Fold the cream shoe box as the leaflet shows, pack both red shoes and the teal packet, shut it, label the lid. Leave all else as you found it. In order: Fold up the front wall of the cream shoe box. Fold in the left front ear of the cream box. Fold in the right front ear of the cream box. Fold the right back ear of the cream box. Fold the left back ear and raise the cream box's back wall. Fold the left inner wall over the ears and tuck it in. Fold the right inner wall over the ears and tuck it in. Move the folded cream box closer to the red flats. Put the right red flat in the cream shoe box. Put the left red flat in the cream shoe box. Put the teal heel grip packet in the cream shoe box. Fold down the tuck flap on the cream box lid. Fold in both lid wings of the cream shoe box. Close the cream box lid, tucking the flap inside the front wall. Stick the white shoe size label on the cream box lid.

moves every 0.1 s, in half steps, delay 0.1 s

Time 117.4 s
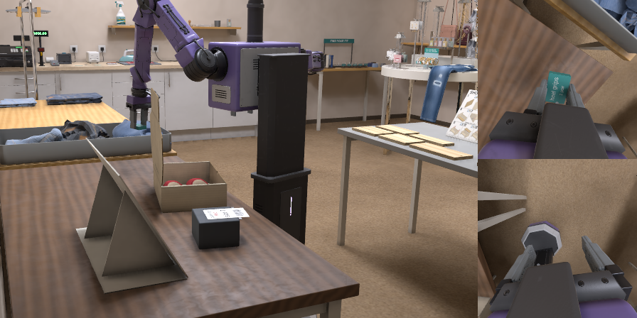C514 R503608900502600503575497566094e585545904 L397609813492599507571501571039e421483769

L561496520
L529500510
hold
hold
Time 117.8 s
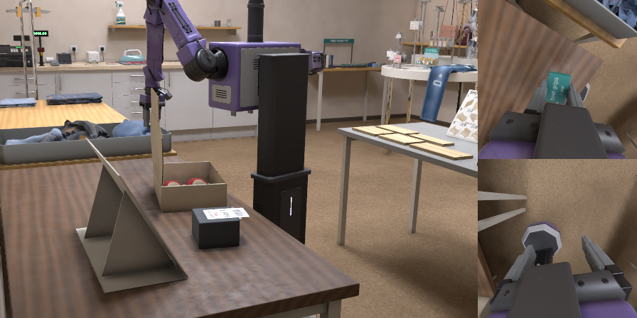C514 R503608900502600503575497566094e585545904 L410608817493599507574500567039e427480774

hold
hold
B494500505
B483500513
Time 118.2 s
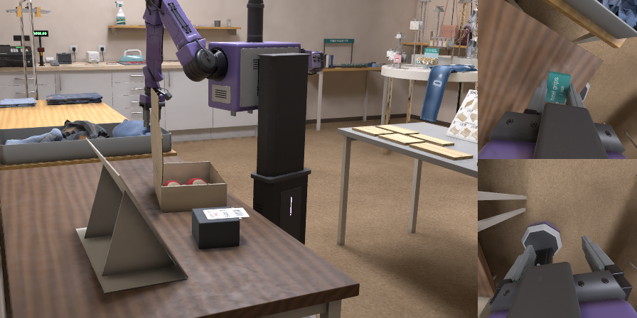C514 R503608900502600503575497566094e586545904 L410608817493600507574500567039e427481774

B470499523
L505496491501500502500 B459499532
R505494491 L506496488 B449498539
R502496495 B441498544
